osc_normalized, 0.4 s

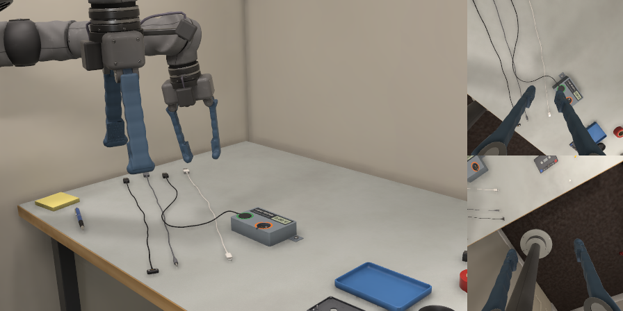R 419 -257 311, 0 0 -100, -7 -100 0, 124. L 695 122 164, 14 -3 -99, 82 -55 13, 44. Camera 172 -1068 557, 43 85 -30, 89 -46 -4

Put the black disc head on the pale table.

[0.000, 0.000, 0.000, 0.000, 0.000, 0.000, -1.00, 0.103, -0.122, -0.200, -0.051, -0.060, 0.454, 0.58]
